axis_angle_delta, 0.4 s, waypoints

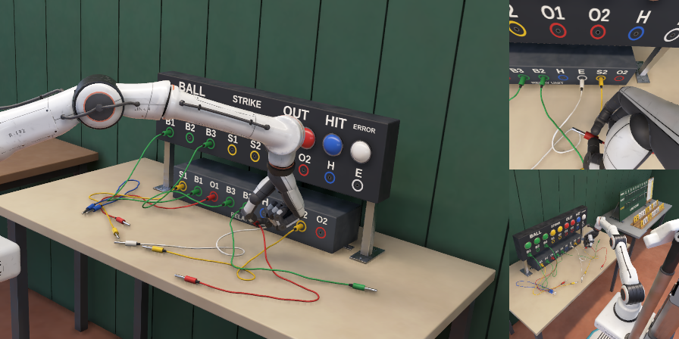R 677 -373 95, -26 50 -83, 83 -32 -45, 0, tips 23 50 155, 26 77 157, 9 64 89, -14 61 79, -31 60 72. Base. Camera -639 -1308 755, 77 56 -30, 60 -80 7

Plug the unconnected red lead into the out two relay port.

position: 3.5 -3.5 0.1; rotation: -0.22 0.01 -0.98 26.4; thumb: 0.1 1.6 -0.8; index: 0.3 -1.5 -0.9; middle: 0.0 -0.1 0.0; ring: 0.0 0.0 0.0; little: 0.1 0.0 0.0
base: 0.0 0.0 0.0
